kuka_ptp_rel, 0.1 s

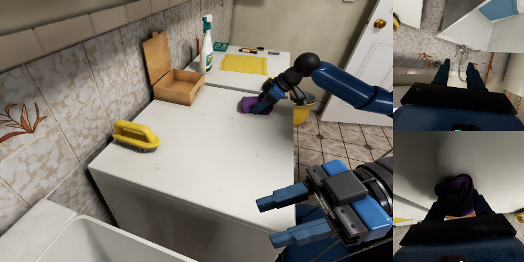R joints 5 -10 122 -4 -79 5, 482 -264 871, 54 -11 -83, 18 98 -1, 61. L joints 1 -16 138 -20 -58 20, 496 286 1022, 87 30 -39, -34 94 -3, 40. Torso joints 668. Base. Camera 575 443 1308, 16 -75 -65, -98 -21 0

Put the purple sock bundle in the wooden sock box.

R: PTP_REL {A1 -0.04, A2 -0.03, A3 -0.04, A4 -0.04, A5 0.25, A6 0.06}
R: GRIP(57.7)
